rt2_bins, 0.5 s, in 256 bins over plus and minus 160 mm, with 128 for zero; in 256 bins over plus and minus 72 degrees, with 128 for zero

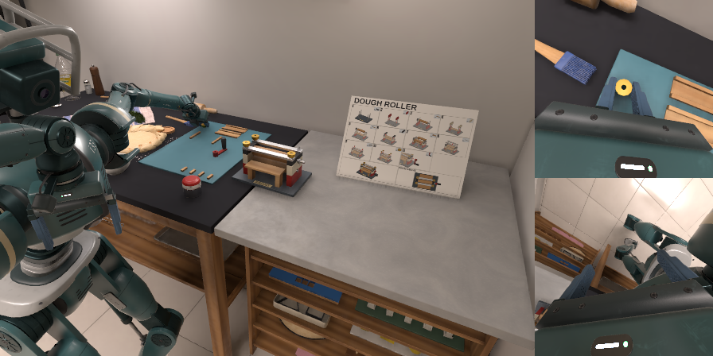R 199 -120 1133, 0 -1 -100, -84 -54 1, 110. L 58 913 925, 7 69 -72, 99 -10 0, 27. Base. Camera 637 -556 1573, -15 84 -52, 98 18 0

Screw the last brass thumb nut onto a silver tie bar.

0 128 128 128 128 128 128 0 128 128 166 128 128 128 255 128 128 128
